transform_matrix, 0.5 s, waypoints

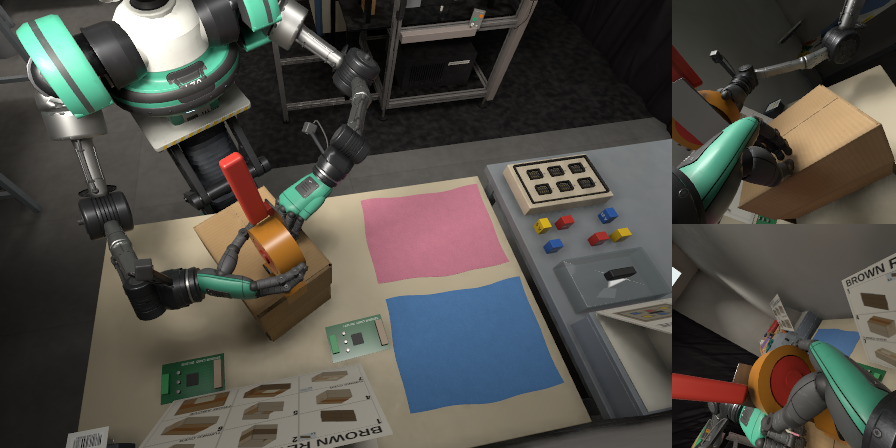R 558 -72 1126, -26 96 1, 96 26 -9, 96, tips 16 -7 124, 22 113 119, 5 113 123, -12 109 121, -29 107 101. L 473 3 1009, 1 -28 -96, -4 96 -28, 5, tips 16 -39 123, 21 -59 126, 4 -59 126, -12 -61 121, -27 -63 109. Base. Camera 866 -169 1711, -41 31 -86, 60 80 0
right matrix: 0.088 0.960 -0.264 0.558 0.018 0.264 0.964 -0.072 0.996 -0.090 0.006 1.126; gripper: 0.096; thumb: 0.016 -0.007 0.124; index: 0.022 0.113 0.119; middle: 0.005 0.113 0.123; ring: -0.012 0.109 0.121; little: -0.029 0.107 0.101
left matrix: -0.999 -0.037 0.009 0.473 -0.038 0.959 -0.282 0.003 0.002 -0.282 -0.959 1.009; gripper: 0.005; thumb: 0.016 -0.039 0.123; index: 0.021 -0.059 0.126; middle: 0.004 -0.059 0.126; ring: -0.012 -0.061 0.121; little: -0.027 -0.063 0.109
base: 0.000 0.000 0.000

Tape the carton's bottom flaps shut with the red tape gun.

right matrix: 0.084 0.961 -0.264 0.559 0.015 0.264 0.964 -0.072 0.996 -0.085 0.007 1.124; gripper: 0.089; thumb: 0.008 0.024 0.124; index: 0.019 0.097 0.124; middle: 0.006 0.090 0.125; ring: -0.010 0.102 0.122
left matrix: -0.999 -0.037 0.008 0.474 -0.038 0.959 -0.279 0.004 0.003 -0.279 -0.960 1.002; gripper: 0.018; thumb: 0.014 -0.027 0.125; index: 0.021 -0.060 0.126; middle: 0.004 -0.060 0.126; ring: -0.012 -0.061 0.122
